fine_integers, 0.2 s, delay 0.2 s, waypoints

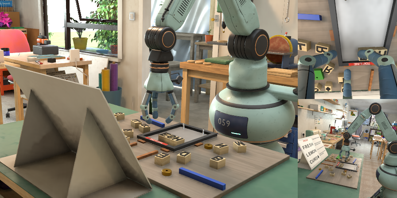R 428 -45 80, 1 0 -100, 57 82 1, 53, tips 0 -34 147, 30 17 146, -30 17 147. Base. Camera 1264 735 412, -69 -68 -23, -70 71 2
42842,-4464,8031,9323,29854,60,5256,0,-3425,14654,2964,1693,14645,-2975,1738,14662,0,0,0

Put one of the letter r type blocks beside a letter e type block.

41433,-7603,8431,16065,26903,98,5243,0,-3401,14650,2978,1691,14639,-2983,1747,14656,-64,37,-3
